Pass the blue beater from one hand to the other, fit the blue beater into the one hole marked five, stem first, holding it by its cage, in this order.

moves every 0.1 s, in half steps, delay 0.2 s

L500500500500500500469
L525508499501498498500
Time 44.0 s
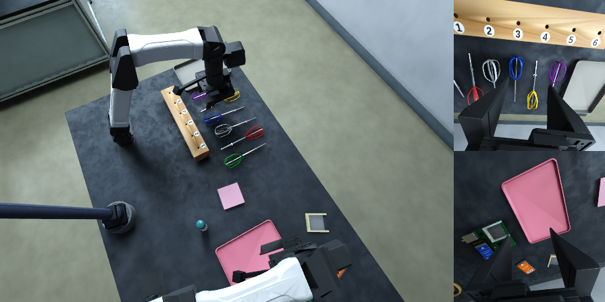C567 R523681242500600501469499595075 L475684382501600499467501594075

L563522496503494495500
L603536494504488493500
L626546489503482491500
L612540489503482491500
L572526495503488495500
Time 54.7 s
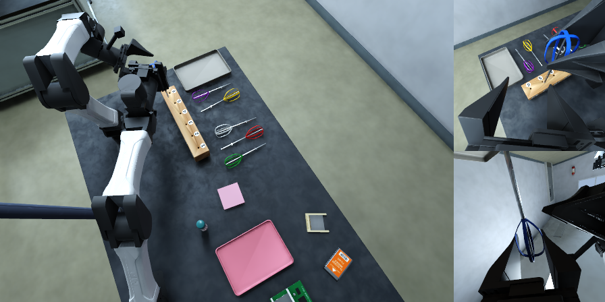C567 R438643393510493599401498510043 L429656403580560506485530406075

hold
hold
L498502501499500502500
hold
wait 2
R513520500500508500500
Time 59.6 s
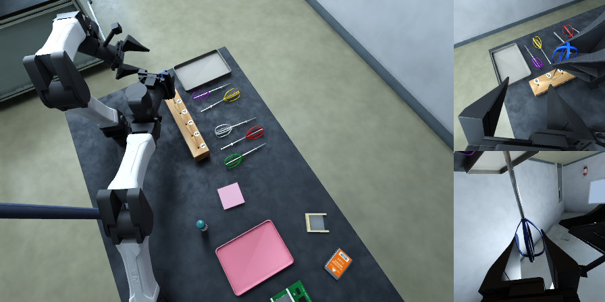C567 R443655394519496598402498519043 L426657408578561513491532406075

R501528504
R501528504
R501524504
R501516504
hold
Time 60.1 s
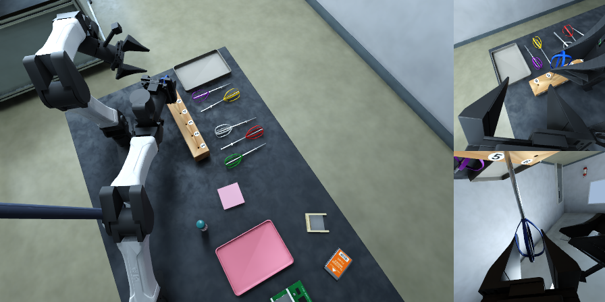C567 R443661394519496598402498519043 L426657408578561513491532406075

hold
hold
R501504502502500501521
hold
hold
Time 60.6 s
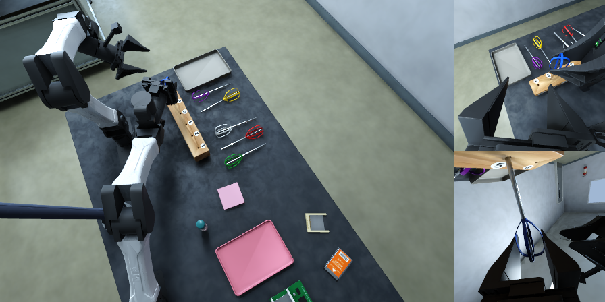C567 R443663394519495598402498519043 L426657408578561513491532406075

hold
R499498490502500501510
R495490470
R488474441
R482442413
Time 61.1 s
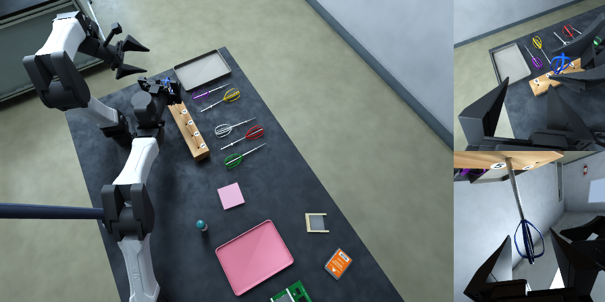C567 R443663394520494598402498519074 L426657408578561513491532406075

R481418395
R481408387
R484412392
R489426409
R493448435
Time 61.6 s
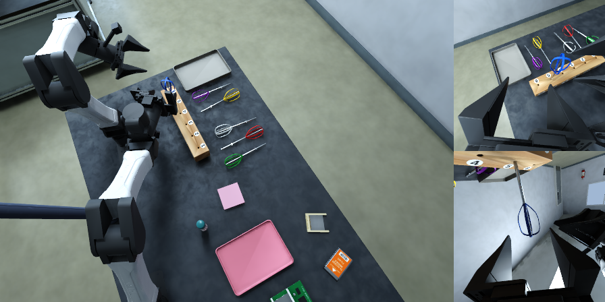C567 R439657379518497598402498518074 L426657408578561513491532406075

R497470463
R501486481
hold
hold
hold
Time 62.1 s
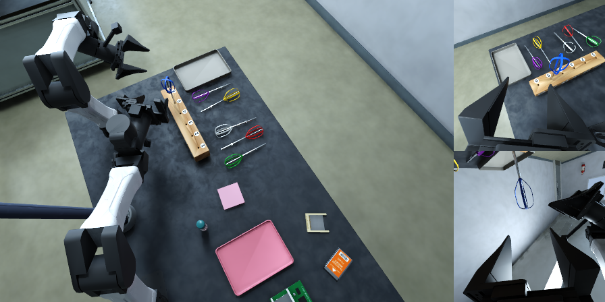C567 R437648367518494598402497518074 L426657408578561513491532406075

R501496498500502500500
hold
hold
hold
hold
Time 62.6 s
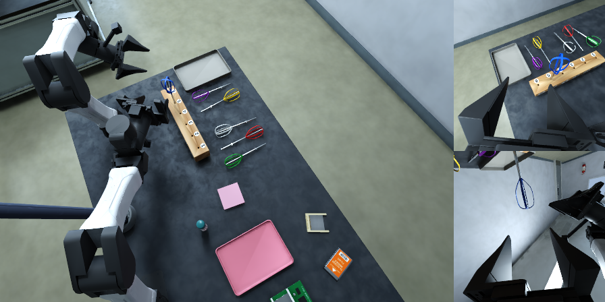C567 R437648366519494598402497519074 L426657408578561513491532406075

hold
hold
hold
hold
hold
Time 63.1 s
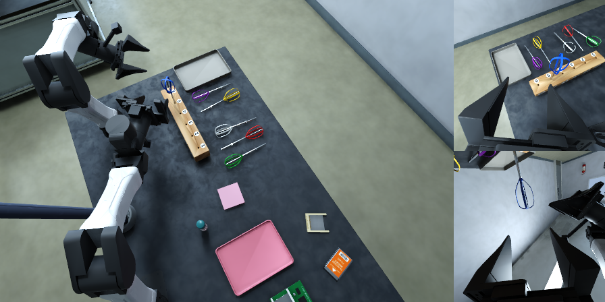C567 R437648366519494598402497519074 L426657408578561513491532406075

done
